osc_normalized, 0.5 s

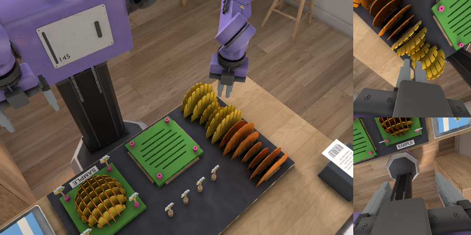R 340 -200 301, 0 0 -100, 0 -100 0, 94. L 470 278 187, 0 0 -100, -70 -71 0, 12. Base. Camera 849 -136 847, -47 31 -82, 56 83 -1

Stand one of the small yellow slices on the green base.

[0.000, 0.000, 0.000, 0.000, 0.000, 0.000, -1.00, -0.112, -0.031, -0.094, 0.001, -0.002, -0.541, 0.75, 0.000, 0.000, 0.000]
